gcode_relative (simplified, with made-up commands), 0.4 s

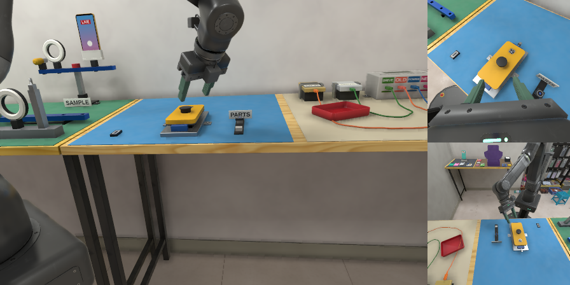R 555 -15 969, 20 59 -78, 96 -27 4, 63. Camera 23 -518 1100, 72 61 -35, 63 -78 -6

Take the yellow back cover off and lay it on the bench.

G91 G1 X24.3 Y37.3 Z-4.9 A5.1 B0.5 C-13.7 S58.0
